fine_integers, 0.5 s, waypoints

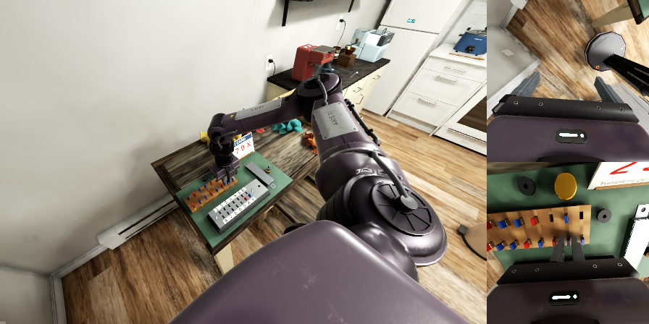R 488 -294 47, 0 0 -100, -2 -100 0, 14. L 468 275 367, 0 0 -100, -74 -67 0, 110. Base. Head -42 48. Camera 115 -53 660, 50 -45 -74, -67 -75 0
48825,-29373,4717,31404,-242,8,1377,46827,27506,36653,28689,-12752,-9,11000,0,0,0,-7297,8354

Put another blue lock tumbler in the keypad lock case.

48883,-29355,4839,31404,-243,-5,0,46841,27507,36646,28683,-12750,-6,11000,9,-14,0,-7293,8354
